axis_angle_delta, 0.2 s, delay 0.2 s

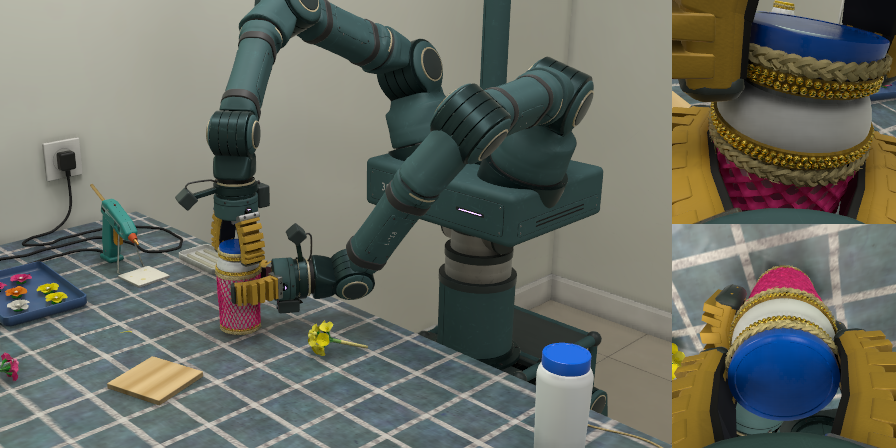R 642 -10 137, 1 0 -100, -6 -100 0, 56. L 648 -14 83, 84 -54 0, -54 -84 0, 66. Camera 1468 1134 671, -64 -70 -33, -74 68 -1

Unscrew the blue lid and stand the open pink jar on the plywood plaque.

right position: -0.1 0.1 0.5; rotation: 0.00 0.00 1.00 28.5; gripper: 4.6
left position: 0.1 -0.1 0.0; rotation: 0.55 0.38 -0.74 0.1; gripper: 5.6
